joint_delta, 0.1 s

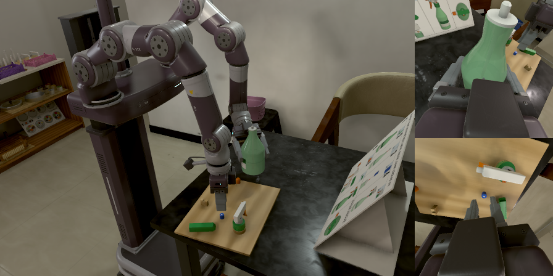R joints -3 59 17 89 -1 17 -26, 464 -171 821, -2 0 -100, 49 -87 0, 28. L joints 4 47 71 66 -50 -70 -2, 460 53 854, 63 -68 -37, -73 -68 2, 82. Torso joints 785. Base. Camera 909 -806 1488, -52 70 -49, 83 55 -10

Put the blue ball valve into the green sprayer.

R503501503501515490479500 L546545494472459495489490 B500500500
